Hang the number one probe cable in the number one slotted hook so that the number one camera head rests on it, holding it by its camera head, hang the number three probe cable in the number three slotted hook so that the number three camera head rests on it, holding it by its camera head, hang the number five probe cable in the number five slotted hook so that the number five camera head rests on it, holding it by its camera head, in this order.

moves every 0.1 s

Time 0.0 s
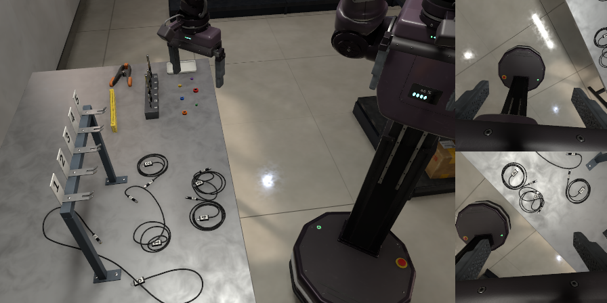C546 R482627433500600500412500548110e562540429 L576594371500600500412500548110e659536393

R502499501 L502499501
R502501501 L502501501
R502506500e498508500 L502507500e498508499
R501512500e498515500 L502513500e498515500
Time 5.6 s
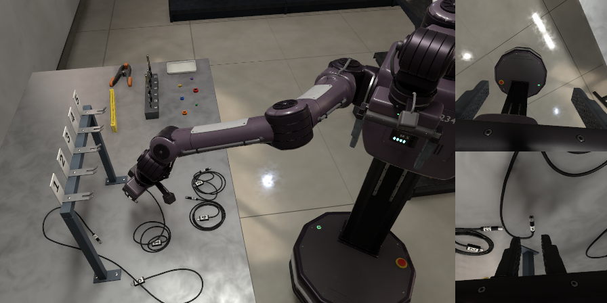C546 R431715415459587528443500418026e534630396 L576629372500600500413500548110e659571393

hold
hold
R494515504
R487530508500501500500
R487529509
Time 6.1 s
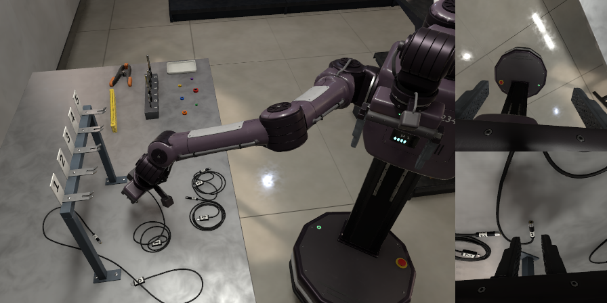C546 R428721417459587529443500418026e529635399 L576629371500600500413500548110e660571393

R491520507
R496511504 L503499500
R499504502
R501501501
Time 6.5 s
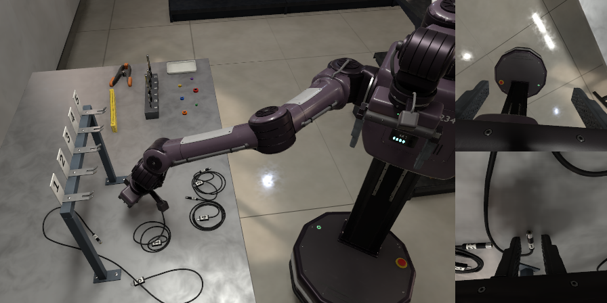C546 R425728419460587529442500418026e526639402 L576629371500600500413500548110e660571393

hold
hold
R501499500500500500474
hold
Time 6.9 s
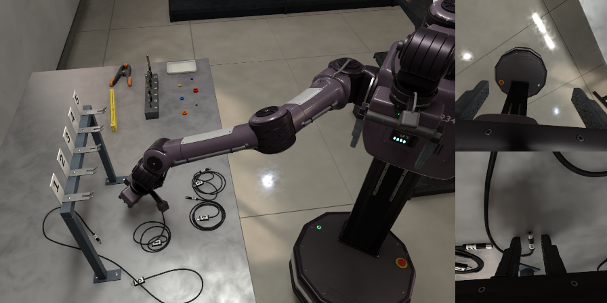C546 R425728419459587529442500418026e526640402 L576629371500600500413500548110e660571393

hold
hold
hold
hold
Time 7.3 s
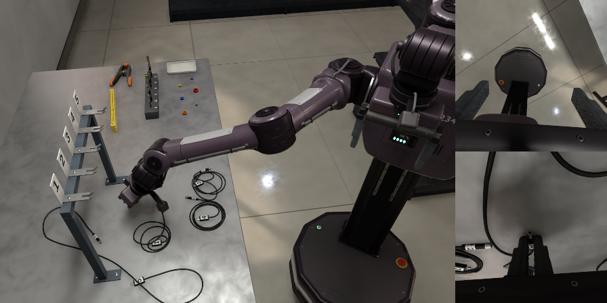C546 R425728418459587529442500418007e526640402 L576629371500600500413500548110e660571393

hold
hold
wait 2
R509490501500501500500
R516481500499502498500
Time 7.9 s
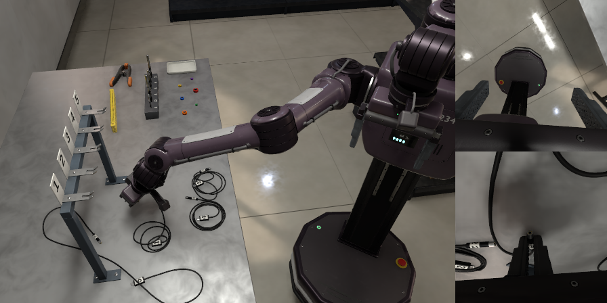C546 R427725419460587529442500419006e527638401 L576629371500600500413500548110e660571393

R520475499496507495500
R521474499493512492500
R521475500492513490500
R521475500491514490500
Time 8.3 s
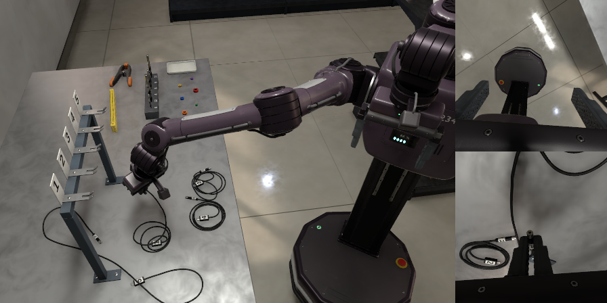C546 R434716418473593526431500428006e527626403 L576629371500600500412500548110e660571393

R521474499491514491500
R520474497490514491500
R519473496490514492500
R518472494489513493500
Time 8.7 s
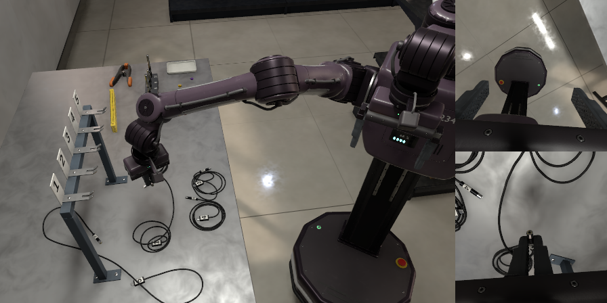C546 R443703416491599513415500447006e526613412 L576629371500600500413500548110e660571393

R517473492489513493500
R515473491489513494500
R513472490489514495500
R513472488488514495500
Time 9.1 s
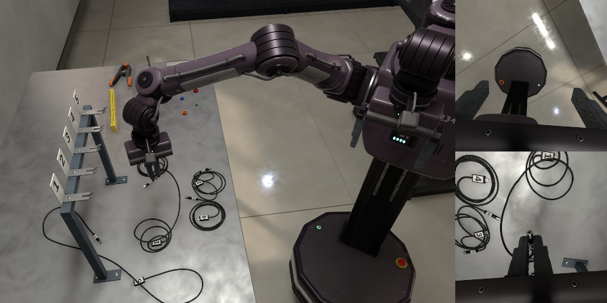C546 R449691412501600497406500466006e526601422 L576629371500600500413500548110e660571393

R511473486488513495500
R509473485488513496500
R507473483487513497500
R507473482487513498500
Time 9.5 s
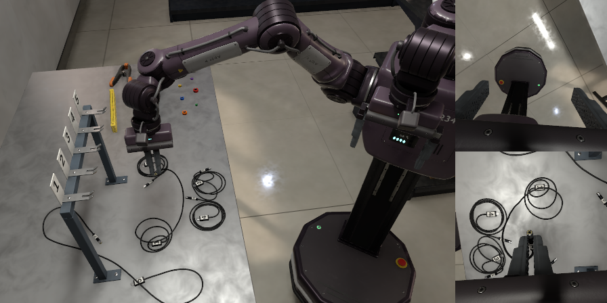C546 R452680404503597477401500485006e527593434 L576629371500600500413500548110e660571393

R506474482488514499500
R504474481487514499500
R504474481487513500500
R504474482487513501500
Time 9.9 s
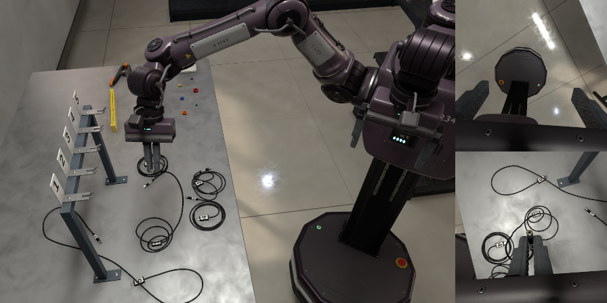C546 R453670397499592461400500504006e531587441 L576629371500600500413500548110e660571393

R503474481487513501500
R501475480487513502500
R498475479488514503500e511492501
R496476479488514503500
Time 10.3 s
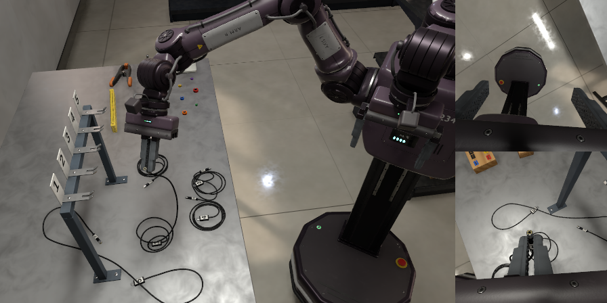C546 R453658387484582444404500527006e537582444 L576629371500600500413500548110e659571393

R494478478488513504500
R491479478488513505500
R489481478488513505500
R486483479488514505500
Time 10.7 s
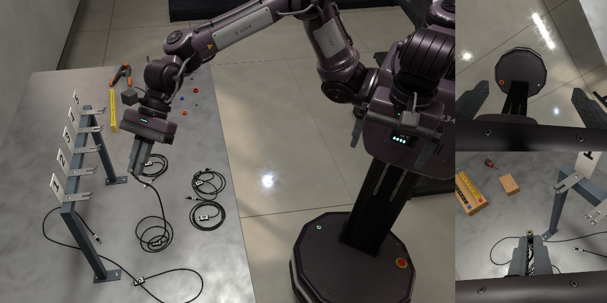C546 R448650377467569435411501546006e541579444 L576629371500600500413500548110e659571393

R484484479489514506500
R483486479489514508500
R481489479490514508500
R481491481491512507500
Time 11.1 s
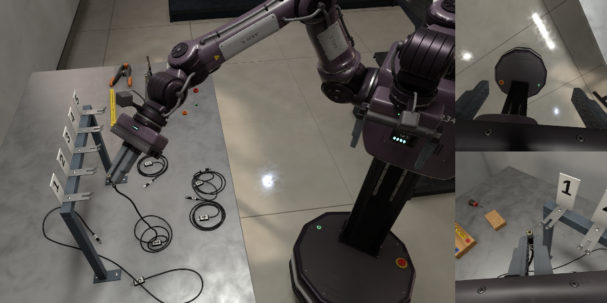C546 R439645367447554435423500563006e543579439 L576629371500600500413500548110e659571393

R489493489494507505500
hold
hold
hold
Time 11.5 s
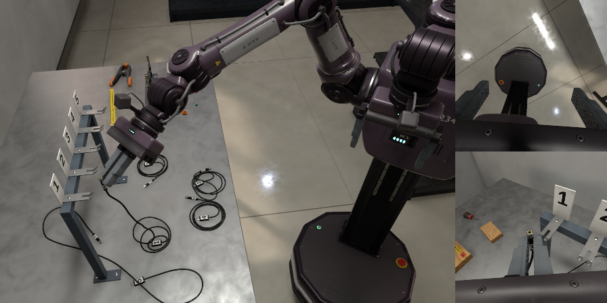C546 R437644366443550435425500567006e543580437 L576629372500600500413500548110e659571393

hold
hold
R501500499
R502499499
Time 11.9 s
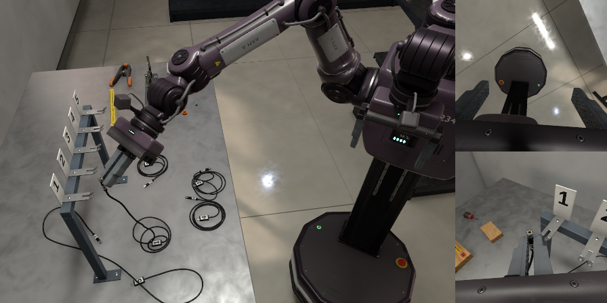C546 R437644365443550435425500566006e543580437 L576629371500600500413500548110e659571393

hold
hold
hold
hold
R493499498
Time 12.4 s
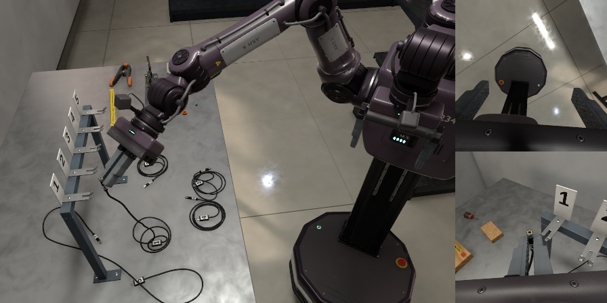C546 R437644365443550435425500566006e543580437 L576629371500600500413500548110e659571393

R485500497
R484500497500501500500
R485500498
R487501499500500501500
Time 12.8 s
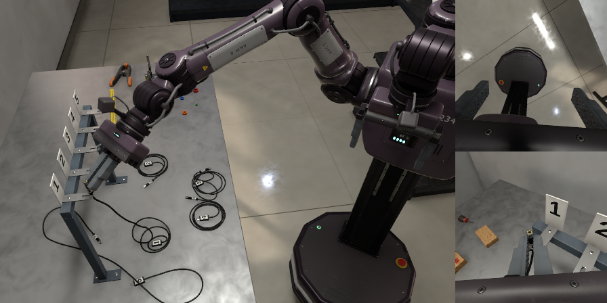C546 R429644364442550436426501567006e537584436 L576629371500600500413500548110e659571393

R490503499
R493503499
R496503499
R499501500
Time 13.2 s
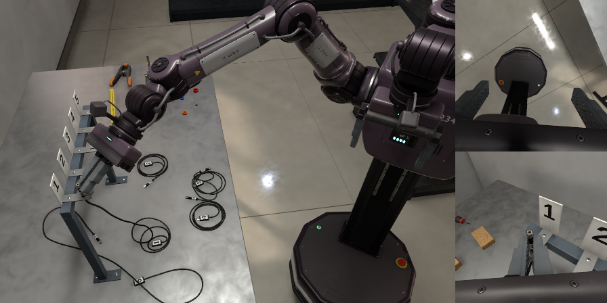C546 R425646363442550436426500567006e533587435 L576629371500600500413500548110e660571393

hold
R502499501
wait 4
R502498501
hold
hold
hold
R502498501500500500516
hold
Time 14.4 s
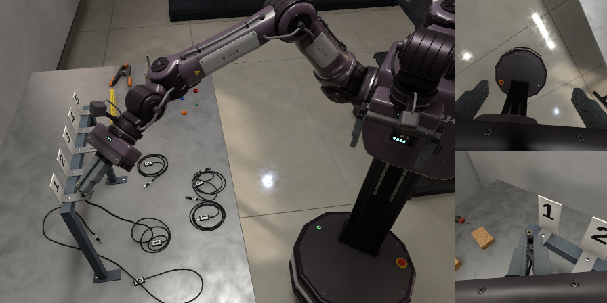C546 R425646363442550436426500567006e533587435 L576629371500600500413500548110e660571393

hold
R502499500
hold
hold
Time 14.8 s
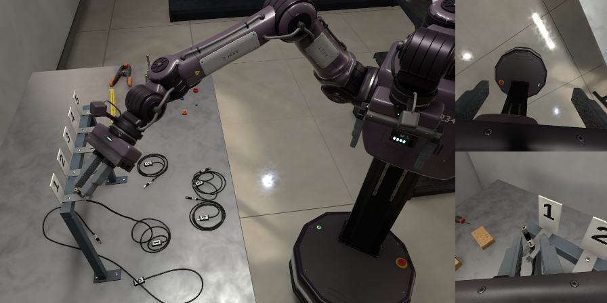C546 R425646363442550436426500567022e533587435 L576629371500600500413500548110e660571393

hold
hold
hold
R503497503
R511491512
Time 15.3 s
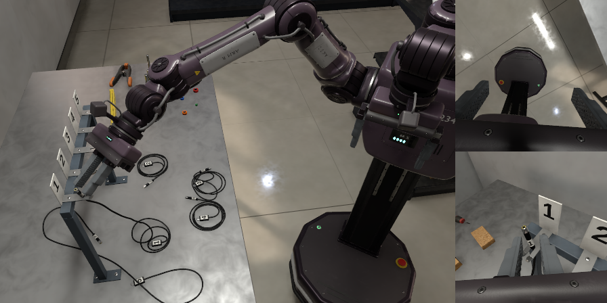C546 R425646364442550436426500567022e534587435 L576629371500600500413500548110e660571393

R520485521500499500500
R522487524503493498500
R520494522506487495500
R516504520508485494500
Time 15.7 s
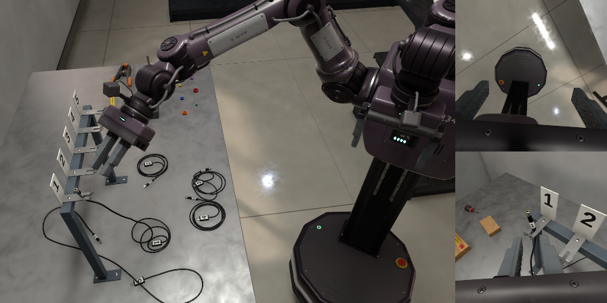C546 R433642372448553433421500561022e538582443 L576629372500600500413500548110e660571393

R513510519508484495500
R513514518508484496500
R514514518508484496500
R514514518509484497500
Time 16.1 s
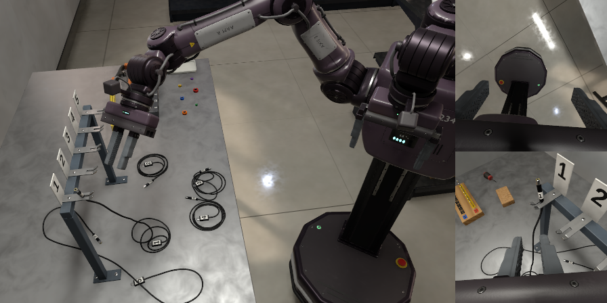C546 R438647380469565430409500541022e533584448 L576629371500600500413500548110e659571393

R514514517509483497500
R514515517509484497500
R513516517509484498500
R513515517509484499500
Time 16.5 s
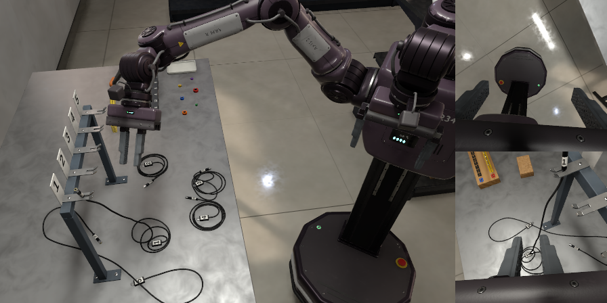C546 R444655388491576436401500514022e527589451 L576629371500600500413500548110e660571393

R513515518509484500500
R514515518510484500500
R514514517510484500500
R514515517509484501500
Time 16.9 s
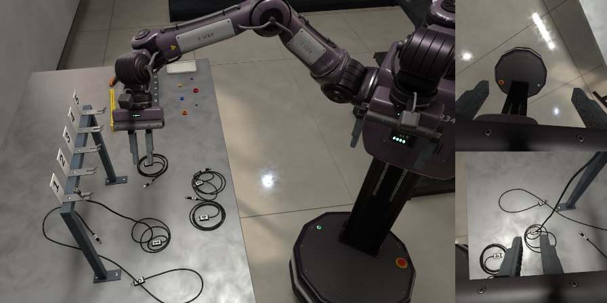C546 R449661395504584446400500492022e523593451 L576629371500600500413500548110e660571393

R513515518509484502500
R513515518509484502500
R514514517509484503500
R514515517509484503500
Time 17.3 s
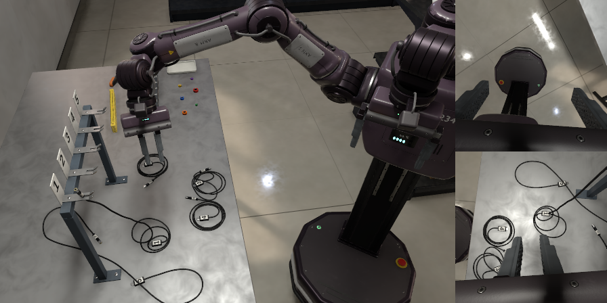C546 R455669404514591462406500465022e523594447 L576629371500600500413500548110e660571393

R514515517509484504500
R513515518508485504500
R513514517508485505500
R513515517508484506500e511499472
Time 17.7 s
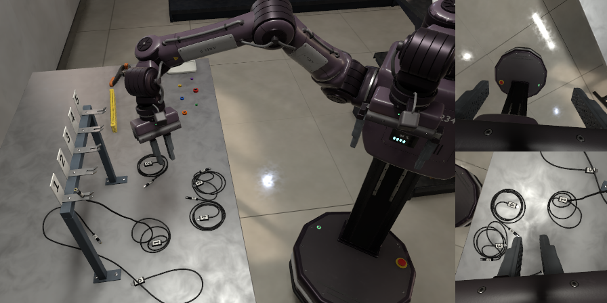C546 R460676411515596477417500444022e526593436 L576629371500600500413500548110e660571393

R514515517507484506500
R513514518507484506500
R513514518507484507500
R513515518506484507500
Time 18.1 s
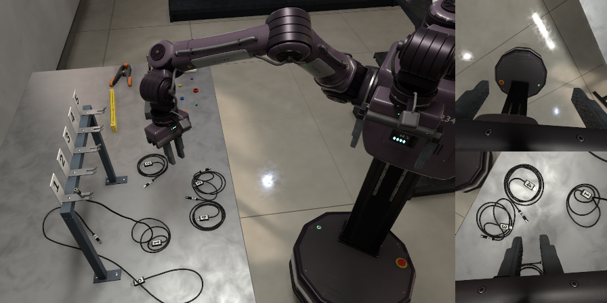C546 R465683419510599491434500425022e533594421 L576629371500600500413500548110e660571393

R512515518506484507500
R512514518506484508500
R513514517505484508500
R513515517504484508500
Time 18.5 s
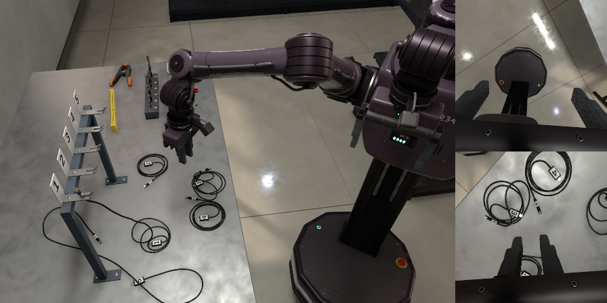C546 R470690426499600500454500411022e542599407 L576629371500600500413500548110e659571393

R512515517504484509500
R512515518503485509500
R513514518503484509500
R513514518502484509500
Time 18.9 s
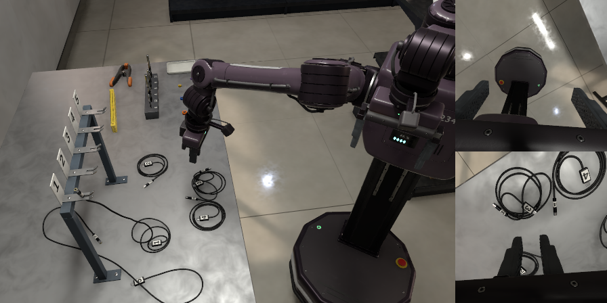C546 R475697434485599503477500403022e549606397 L576629371500600500413500548110e659571393

R513515517501484509500
R512515517501484509500
R512515517501484510500
R512515517500484510500
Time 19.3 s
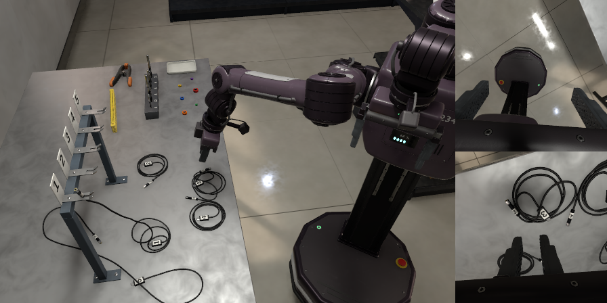C546 R480704441471596500502500400022e550612393 L576629371500600500413500548110e659571393

R513514517499484509500
R513514517498485509500e479502509
R512515517498485509500e472502515
R512515517498484509500
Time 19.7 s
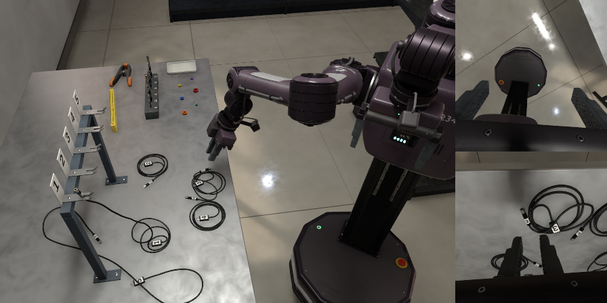C546 R485711448459590489525500403022e541613397 L576629371500600500413500548110e659571393

R512514516497485508500
R508508510498490505500
hold
hold
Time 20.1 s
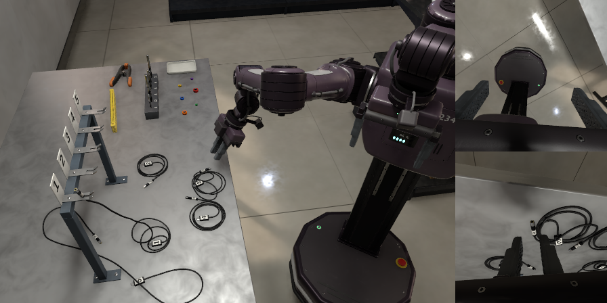C546 R488715453454587481539500408022e530615406 L576629372500600500413500548110e659571393

hold
hold
hold
R500500502
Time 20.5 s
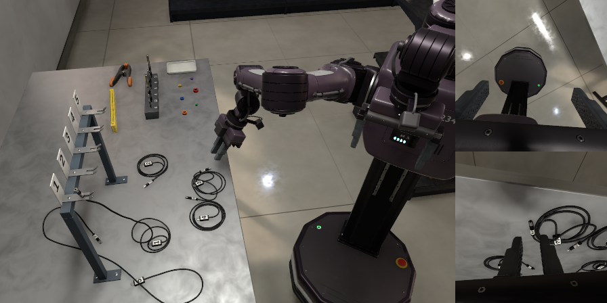C546 R488715452454587481539500408022e530615406 L576629371500600500413500548110e659571393

hold
hold
hold
R494512499500498500500
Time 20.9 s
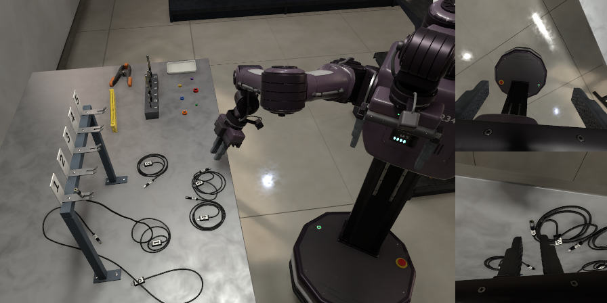C546 R488716453454587480540500408022e530615406 L576629371500600500413500548110e659571393

R487525498500496500500
R487525498
R492517498500499501500
R497510499
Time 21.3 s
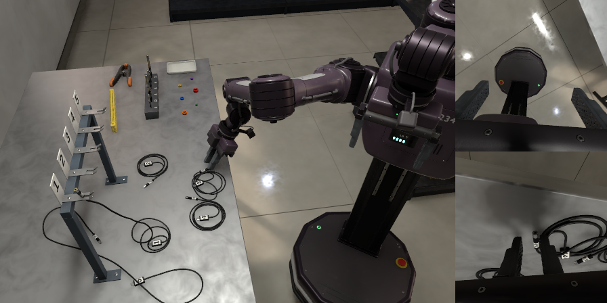C546 R482726452455587479543500410022e525621408 L575629371500600500413500548110e659571393

R500505501
R499502503500500500500
R497501504
R496501503
